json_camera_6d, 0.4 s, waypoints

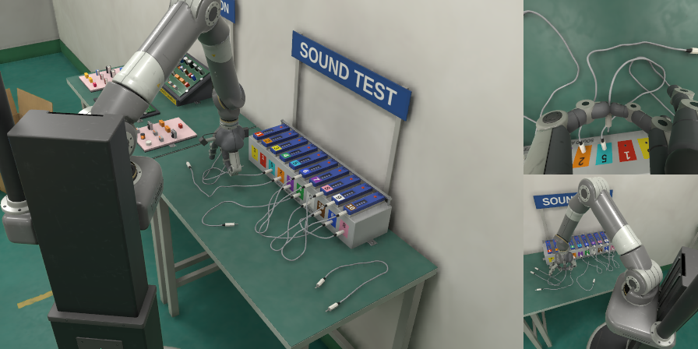R -107 -16 1853, -2 80 59, -38 -56 74, 0, tips 0 -14 158, 30 101 173, 0 8 160, -30 101 174. Base. Camera 1912, 1 -82 -57
{"arm": {"position": [-0.107, -0.016, 1.853], "rotation": [-0.926, 0.205, -0.316, -0.376, -0.558, 0.740], "gripper": 0.000, "thumb": [0.000, -0.014, 0.158], "index": [0.030, 0.101, 0.173], "middle": [0.000, 0.008, 0.160], "ring": [-0.030, 0.101, 0.174]}, "base": [0.000, 0.000, 0.000]}

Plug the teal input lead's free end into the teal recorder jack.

{"arm": {"position": [-0.057, -0.021, 1.809], "rotation": [-0.892, 0.251, -0.377, -0.452, -0.496, 0.741], "gripper": 0.000, "thumb": [0.000, -0.011, 0.156], "index": [0.030, 0.099, 0.174], "middle": [0.000, 0.003, 0.157], "ring": [-0.030, 0.101, 0.174]}, "base": [0.000, 0.000, 0.000]}
